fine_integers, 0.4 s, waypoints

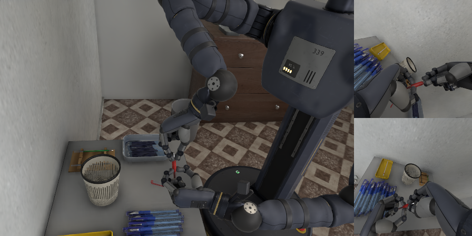R 513 -48 801, 3 20 -98, 67 -73 -13, 0, tips 15 40 124, 24 52 125, 6 55 126, -10 42 59, -22 41 54. L 517 -47 755, -12 -99 8, -99 13 8, 0, tips 18 -35 106, 19 -55 108, 6 -44 64, -10 -42 58, -21 -41 52. Camera 827 316 1263, -52 -63 -58, -81 58 10
51318,-4827,80097,-27660,-10516,-1486,0,1531,4007,12437,2381,5216,12529,585,5539,12574,-1031,4172,5934,-2162,4091,5372,51743,-4691,75548,11050,-11543,10922,0,1757,-3462,10628,1901,-5487,10823,643,-4422,6435,-1001,-4202,5764,-2133,-4083,5222

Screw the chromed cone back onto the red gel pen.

51554,-4706,80055,-29383,-389,-516,0,1514,4672,12250,2281,4814,12428,585,5138,12374,-1053,4187,5944,-2113,4086,5386,51771,-4747,75549,11059,-11549,10915,41,1862,-3867,10519,1967,-5088,10609,639,-4408,6471,-1009,-4208,5747,-2175,-4092,5236
